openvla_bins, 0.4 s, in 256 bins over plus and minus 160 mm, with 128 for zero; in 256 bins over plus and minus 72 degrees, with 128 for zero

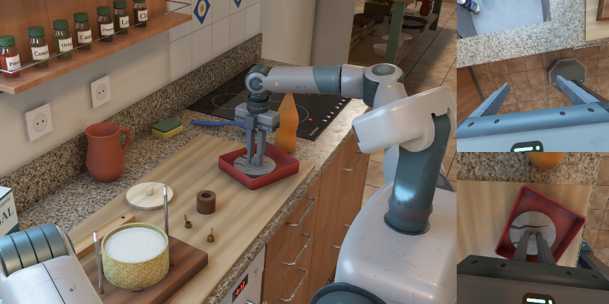R 81 23 1687, -2 88 48, 82 29 -49, 21. L -200 339 678, -2 88 48, 50 -40 77, 128. Base. Camera 1779, 2 -88 -48

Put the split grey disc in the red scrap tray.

128 128 128 128 128 128 119 128 128 128 128 128 128 255 128 128 128
